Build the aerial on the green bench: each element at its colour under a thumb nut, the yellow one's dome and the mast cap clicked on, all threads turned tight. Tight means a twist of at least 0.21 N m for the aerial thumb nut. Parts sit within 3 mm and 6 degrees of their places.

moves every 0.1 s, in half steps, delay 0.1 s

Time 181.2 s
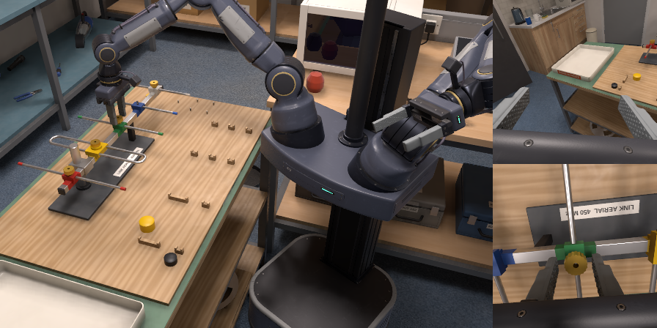C538 R404706566500600500477500403041e471615591 L572637447410531468476527593110e661618535

R501500502500384500500
R502498499501384502500
R502498499500390500474e498514518
R502498499500424500500
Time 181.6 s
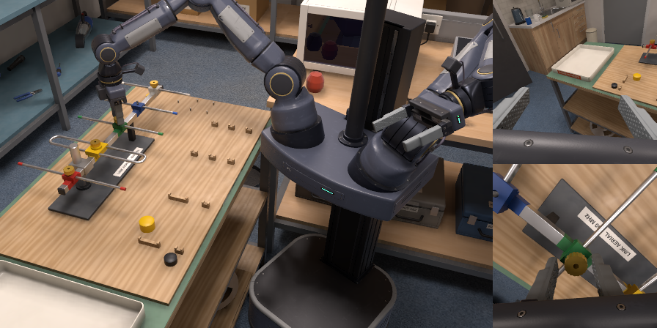C538 R404706566500600500564500423041e471618596 L572637447410531468476527593110e661618535

R501500502500462500500
R502498499
hold
hold
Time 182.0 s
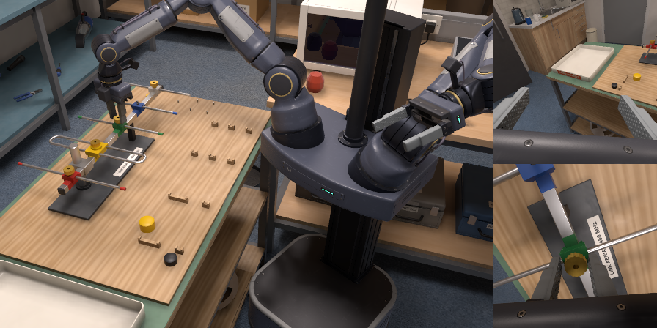C538 R404706566500600500582500442027e470619597 L572637447410531468476527593110e661618535

hold
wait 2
R500498500500546500500
R500500500500590500500
R500500500501612502500
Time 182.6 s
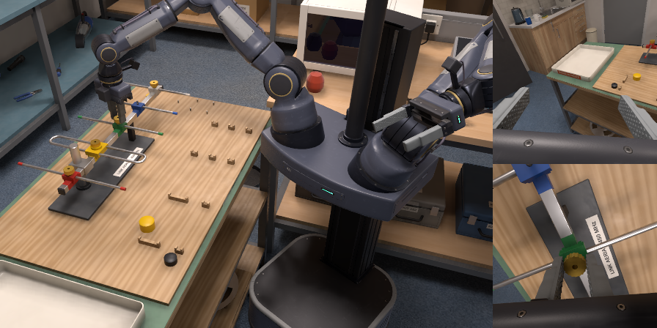C538 R405706566500600500569500427027e471618595 L572637447410531468476527593110e661618535

R500500500501618502500e502490484
R500502500500618500500
R498502501500614500500
R498502501501614502500
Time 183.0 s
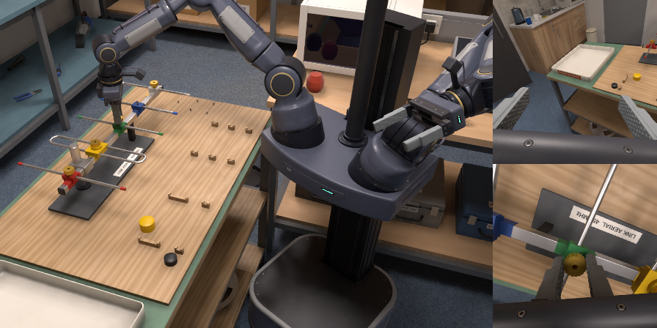C538 R405706566500600500504500400027e471617593 L572637447410531468476527593110e661618535

R499502503501614502500
R499502503500614500500e502492484
R499502503502616499500
R499502503502614499500
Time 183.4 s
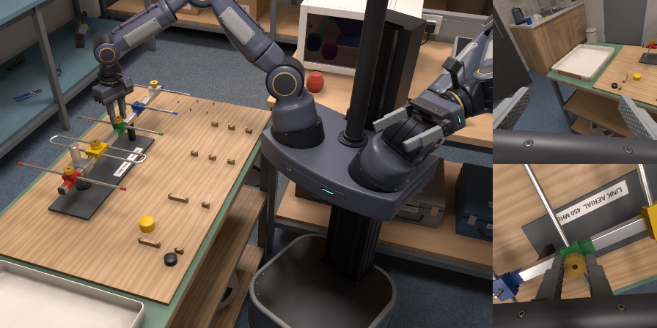C538 R404706566500600499429500429027e471614589 L572637447410531468476527593110e661618535

R499502503502614499500
R501502504502616499500e502494484
R502502503502616499500
R502502503502616499500
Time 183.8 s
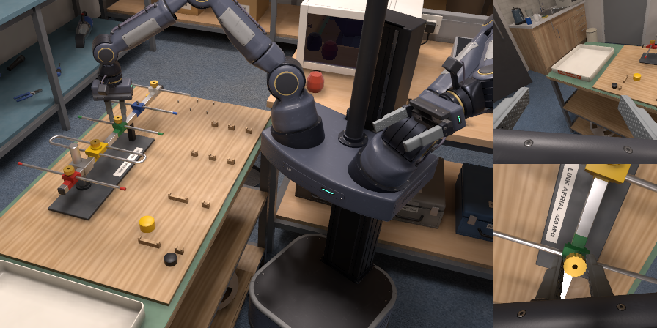C538 R404707566500600499400500502027e472613585 L572637447410531468476527593110e661618535

R502502503502610499510
R502502503502572499500
R502502503502534499500
R504502502502512499500
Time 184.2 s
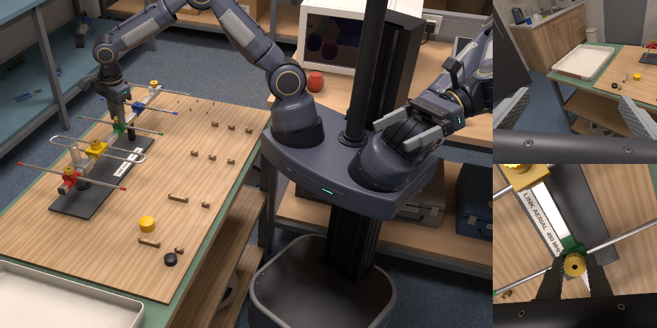C538 R404707566500600499427500569032e472612581 L572637447410531468476527593110e661618535

R502498499500498500500
R502498499500458500500e500504514
R503498501500412500500
R503498501500386500500
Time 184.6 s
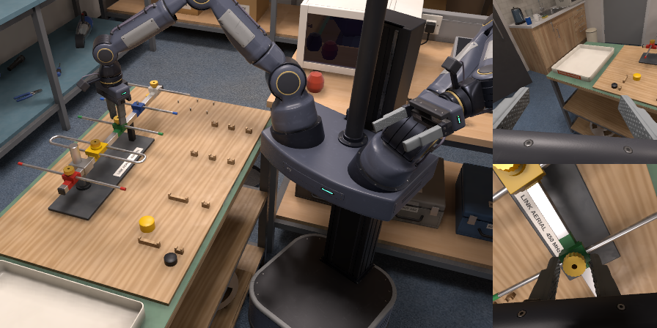C538 R404707566500600500423500563037e472612581 L572637447410531468476527593110e661618535

R503498501500382500500
R502498499500382500500
R502498499500382500500e496510524
R500498500500380500500
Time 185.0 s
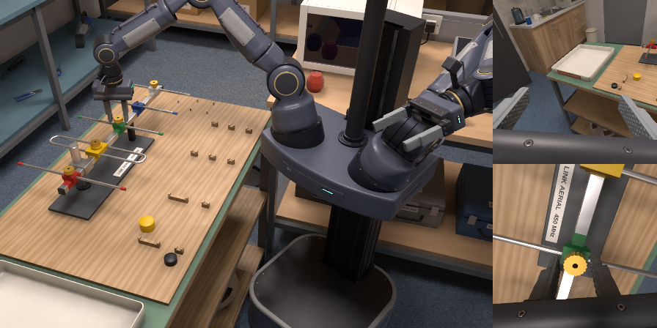C538 R404707566500600500401500487037e472613585 L572637447410531468476527593110e661618535

R501498502500382500500
R503498501499384498500
R502498499500384500500
R500500500500382500500e497512521
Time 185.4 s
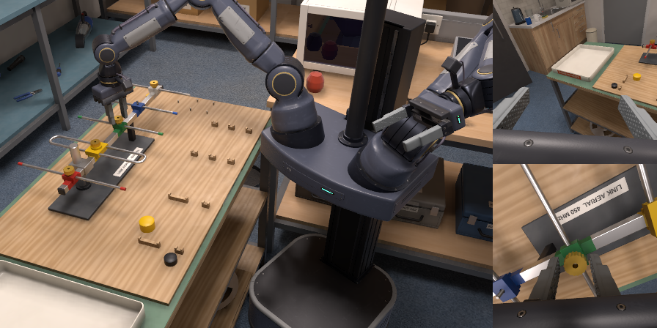C538 R404707566500600500443500418037e471615589 L572637447410531468476527593110e661618535

R502500499500384500500
R503498501500384500500
R503496501500382500500
R501498502500384500500e497514521
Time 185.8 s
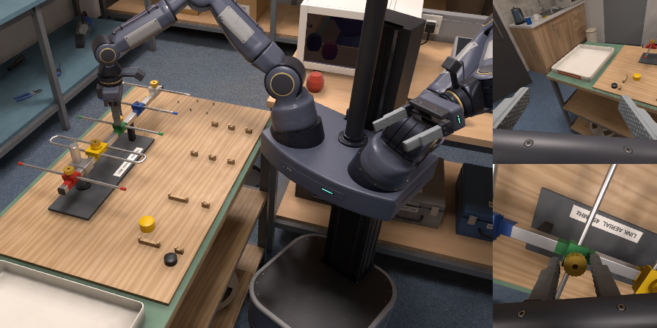C538 R404707566500600500524500403037e471617593 L572637447410531468476527593110e661618535

R500500500500386500500
R502500499500382500500
R502498499500384500500e497516521
R502498499500384500500
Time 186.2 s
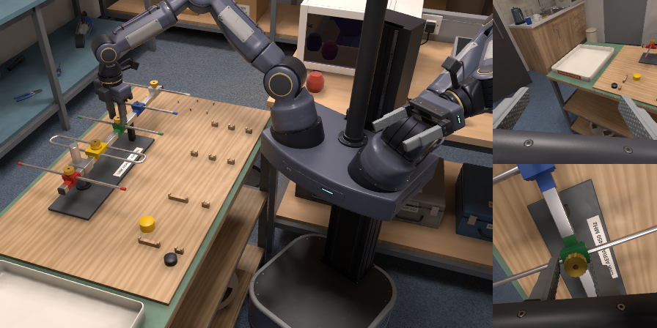C538 R404707566500600500592500462037e470620598 L572637447410531468476527593110e661618535

R500498500500384500500
R502498499500382500500
R502498499500384500500e497518521
R503498501500382500500
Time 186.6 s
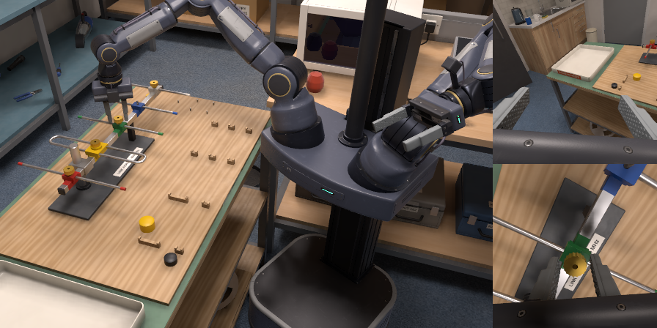C538 R404707566500600500591500542037e469624602 L572637447410531468476527593110e661618535

R501498502500382500500
R502498499500382500500
R502498499500388500478e498520518
R502498499498422501500
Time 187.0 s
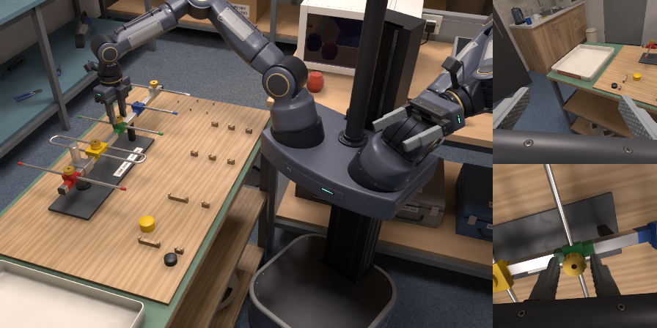C538 R404706566500600500539500592037e469626605 L572637447410531468476527593110e661618535

R500498500500460500500
R502500499500484500500
hold
hold
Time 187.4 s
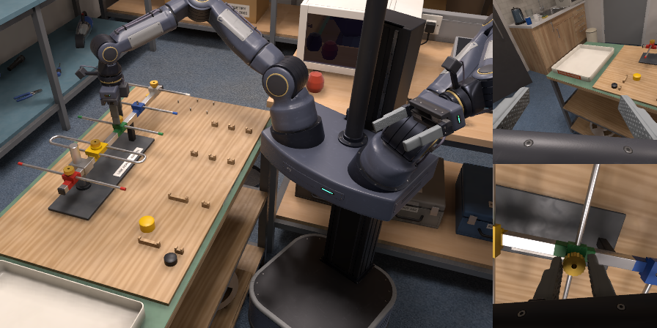C538 R404706566500600500502500600027e468629607 L572637447410531468476527593110e661618535

hold
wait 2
R503500501500546500500
R503500501500592500500
R503500501500614500500
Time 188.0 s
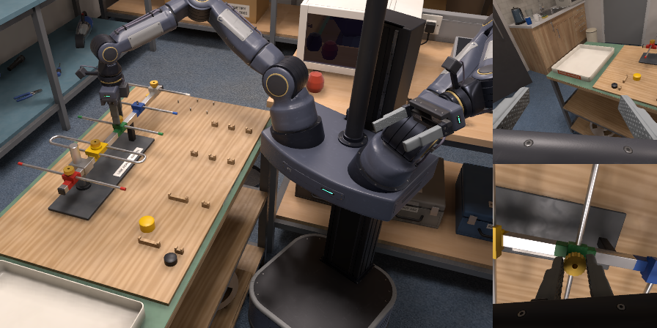C538 R404706566500600500522500598027e469627605 L572637447410531468476527593110e661618535

R503500501500614500500e503484486
R503500501500614500500
R503500501500616500500
R503500501500614500500
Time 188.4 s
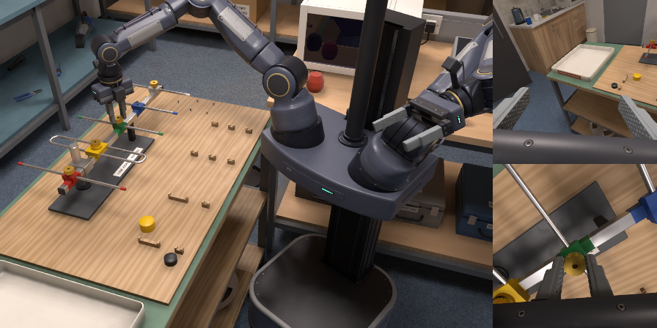C538 R404706566500600500581500559027e469624603 L572637447410531468476527593110e661618535

R503500501500616500500e502488484
R502500499500616500500
R500500500500614500500
R500500500500614500500
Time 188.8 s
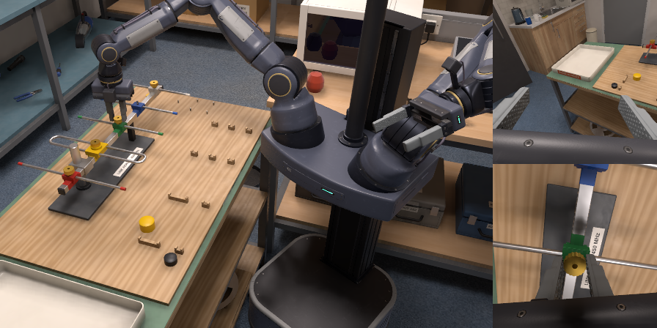C538 R404706566500600500598500482027e470621599 L572637447410531468476527593110e661618535

R500500500500616500500
R500500500502614499500e502490484
R500500500502616499500
R500500500500614500500
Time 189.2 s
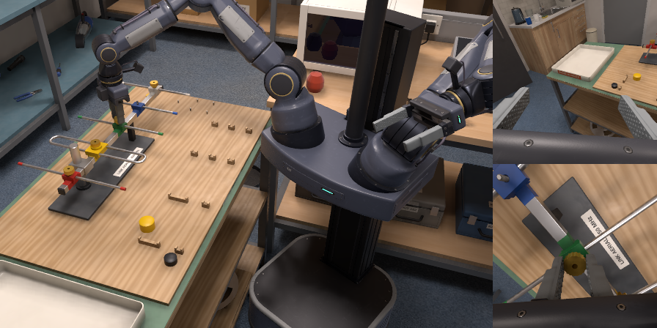C538 R404706566500600500554500416027e471618595 L572637447410531468476527593110e661618535

R501500502501614502500
R501500502501616502500e502492484
R501500502500614500500
R501500502500614500500
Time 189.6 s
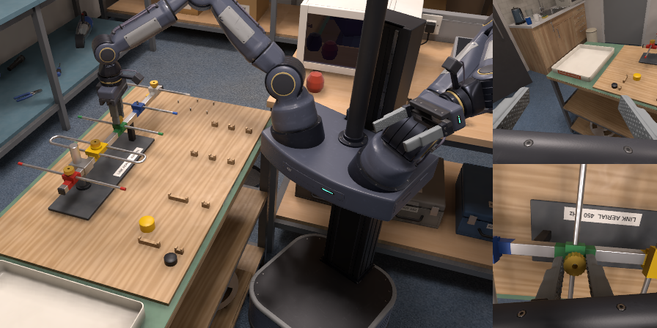C538 R404707566500600500475500403027e471616591 L572637447410531468476527593110e661618535

R501500502502616499500
R501500502502616499500
R501500502502616499500
R501500502502616499500e500494486
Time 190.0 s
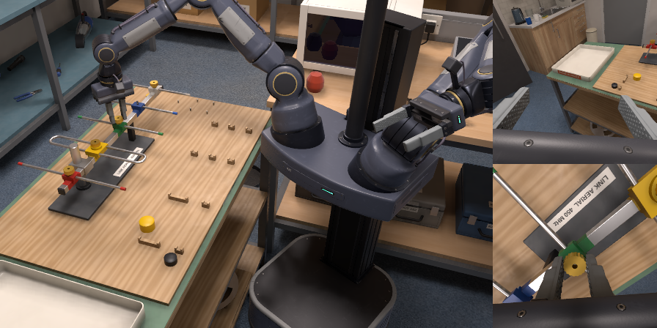C538 R404707566500600499412500452027e471614587 L572637447410531468476527593110e661618535

R501500502502614499500
R501500502502614499500
R502500503502608499510
R502500503502572499500
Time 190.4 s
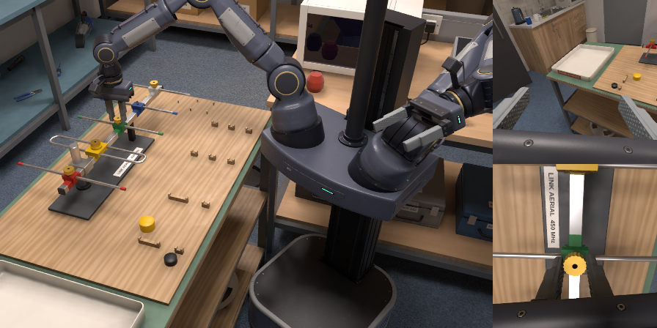C538 R404707566500600499405500531027e472612583 L572637447410531468476527593110e661618535

R502500503502532499500
R502500499500510500500
R502500499500500500500
R502498499500458500500
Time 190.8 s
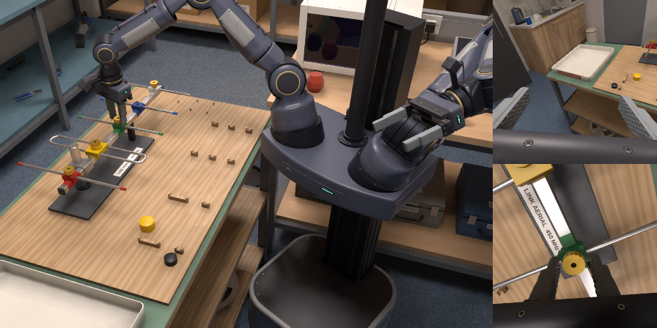C538 R404707566500600500421500561037e472612581 L572637447410531468476527593110e661618535

R502498499500412500500e499508520
R502498499500388500500
R503498501500386500500
R502498499500384500500
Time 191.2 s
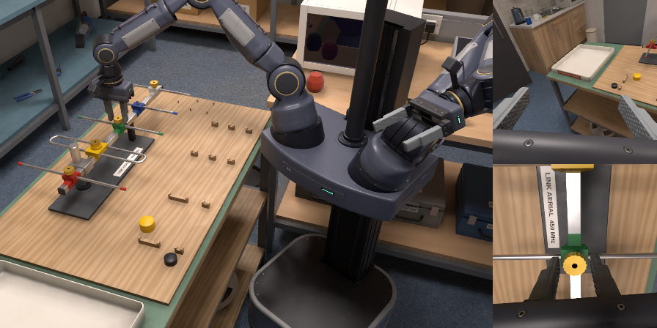C538 R404707566500600500401500515037e472613584 L572637447410531468476527593110e661618535

R502498499500384500500
R500498500500384500500e496510524
R500498500500382500500
R503500501500382500500
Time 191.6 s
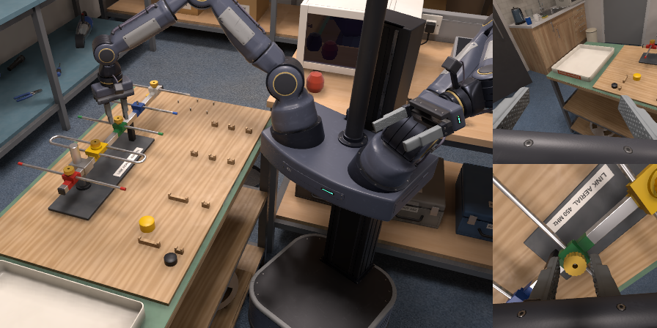C538 R404707566500600500429500429037e471615589 L572637447410531468476527593110e661618535

R502500499499384498500
R502498499499382498500
R500498500500384500500e498514523
R503498501500384500500
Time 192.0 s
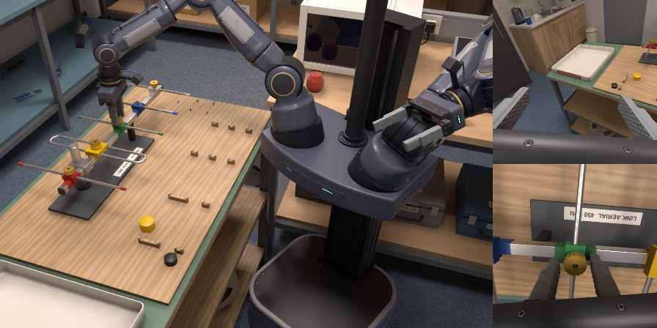C538 R404707566501600500504500400037e471617593 L572637447410531468476527593110e661618535

R503500501500382500500
R502498499500384500500
R502498499500382500500
R502498499500380500500e496516524
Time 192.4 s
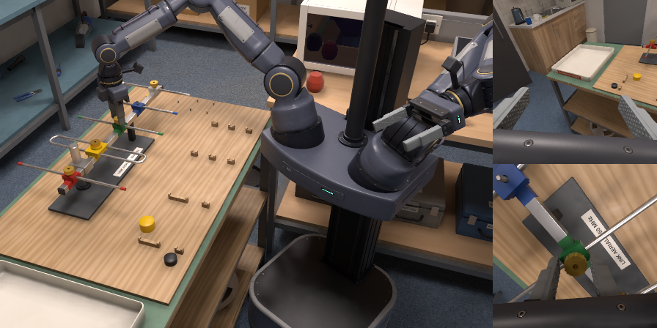C538 R404707566500600500577500437037e470619597 L572637447410531468476527593110e661618535

R501500502500384500500
R501500502500384500500
R502498499500382500500
R502498499498382501500
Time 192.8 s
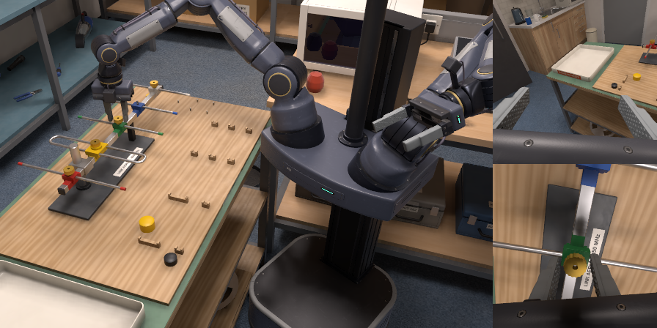C538 R404707566500600500599500514037e469622601 L572637447410531468476527593110e661618535

R502498499500382500500e498520523
R502500499500382500500
R502498499500382500500
R501498502500384500500
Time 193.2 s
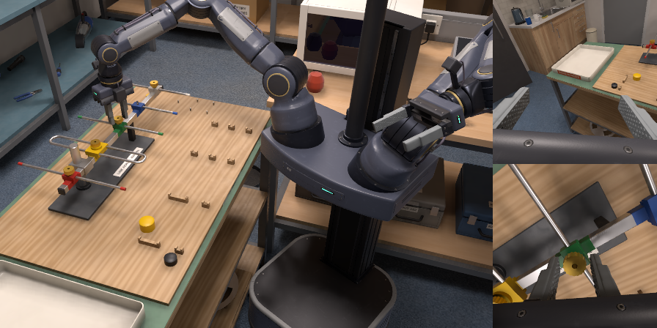C538 R404707566500600500564500577037e469626604 L572637447410531468476527593110e661618535

R502498499500390500478e496520517
R500498500500424500500
R502500499500458500500
R502498499500484500500
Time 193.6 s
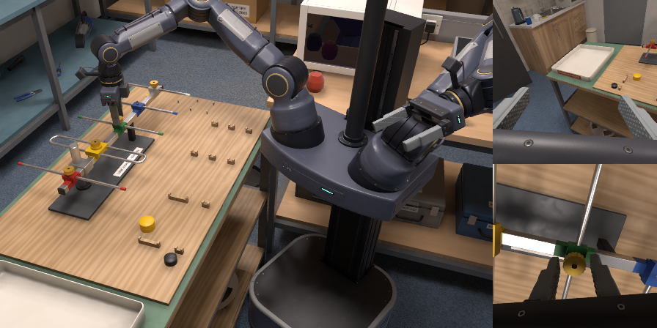C538 R404707566500600500493500600027e468629607 L572637447410531468476527593110e661618535

hold
hold
hold
hold
R503498501500546500500
